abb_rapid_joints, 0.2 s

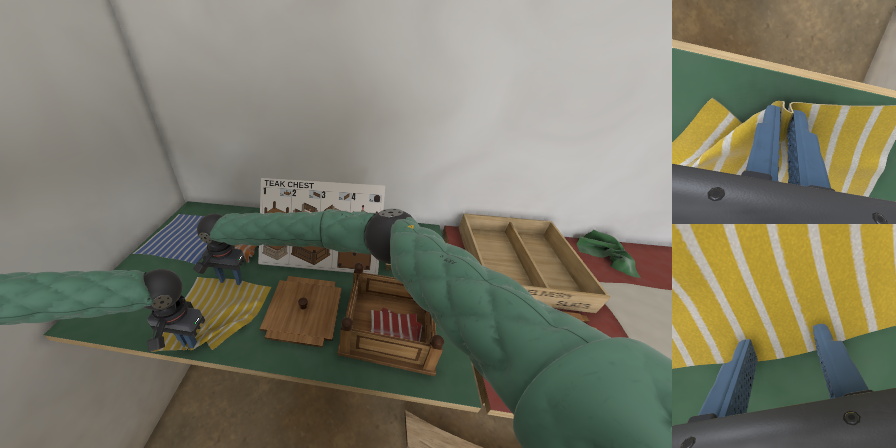R joints 74 -2 -95 64 77 -79 84, 815 254 20, 0 0 -100, 28 96 0, 47. L joints 91 60 -123 120 73 -63 48, 601 323 25, 0 0 -100, 28 96 0, 8. Torso joints 744. Camera 152 -4 717, 79 -10 -60, -13 -99 1
T_ROB_R: MoveAbsJ [73.8,-1.7,-95.1,64.3,76.7,-78.6,84.3], vmax, fine, tool0;
T_ROB_R: g_MoveTo 46.7;
T_ROB_L: MoveAbsJ [91.3,60.2,-122.8,120.1,72.9,-62.6,47.7], vmax, fine, tool0;
T_ROB_L: g_MoveTo 8.4;
Set_torso [744.0];

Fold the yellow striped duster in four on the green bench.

T_ROB_R: MoveAbsJ [73.4,-1.9,-95.2,63.7,76.3,-78.2,84.0], vmax, fine, tool0;
T_ROB_L: g_MoveTo 4.1;
